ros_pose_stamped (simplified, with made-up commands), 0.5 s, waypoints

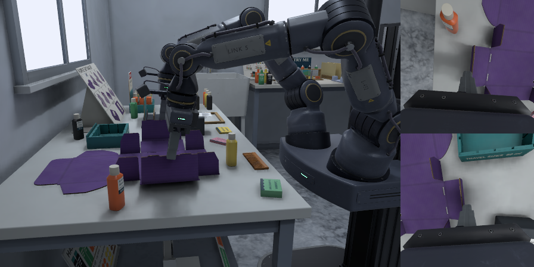R 596 -223 104, 17 9 -98, -1 -100 -10, 0. L 601 191 104, 17 -10 -98, -1 -100 10, 0. Base. Camera 663 909 353, -17 -95 -27, -98 18 0
right_pose: {position: {x: 0.5961, y: -0.2230, z: 0.1038}, orientation: {x: -0.995, y: 0.010, z: -0.085, w: 0.048}}
right_gripper: {position: 0.0000}
left_pose: {position: {x: 0.6012, y: 0.1910, z: 0.1040}, orientation: {x: 0.995, y: -0.002, z: 0.086, w: 0.049}}
left_gripper: {position: 0.0000}
base: {forward: 0.0000, left: 0.0000, turn_left: 0.000}

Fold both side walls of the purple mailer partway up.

right_pose: {position: {x: 0.5952, y: -0.2956, z: 0.0412}, orientation: {x: -0.982, y: 0.021, z: -0.084, w: 0.168}}
left_pose: {position: {x: 0.6019, y: 0.2635, z: 0.0415}, orientation: {x: 0.982, y: 0.010, z: 0.084, w: 0.168}}
